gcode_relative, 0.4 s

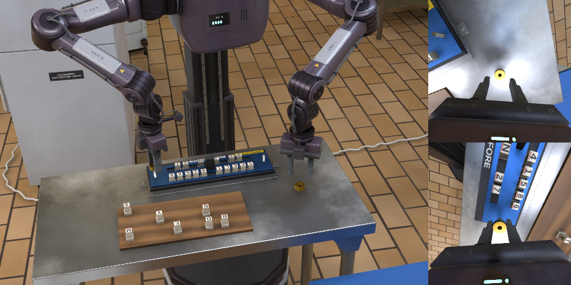R 278 -309 65, 0 0 -100, 99 16 0, 29. L 482 68 61, 0 0 -100, 62 78 0, 44. Base. Camera 1735 -615 1118, -79 27 -55, 35 94 -4

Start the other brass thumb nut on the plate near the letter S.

T1 G91 G1 X-0.2 Y-0.2 Z-9.8 A0.0 B0.0 C0.0 S0.1
